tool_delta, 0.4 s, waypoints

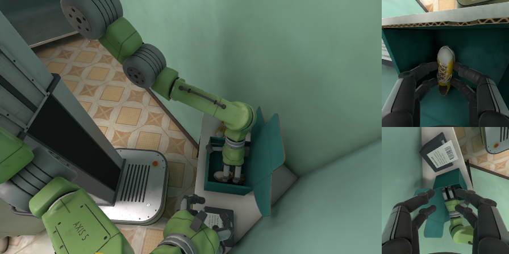R 59 453 39, 41 82 41, -82 13 56, 39, tips 18 -28 146, 18 28 146, -18 28 146, -18 -28 146. L 170 645 191, 6 92 -39, 15 38 91, 26, tips 18 21 146, 18 -21 146, -18 -20 146, -18 17 146. Base. Camera 701, 4 85 52, 100 -4 0

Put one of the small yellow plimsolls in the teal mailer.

R500500500500500500499t500499499i500500500m500500500r500500500 L501507526500499500485t500491497i500512497m500513496r500488496 B500500500
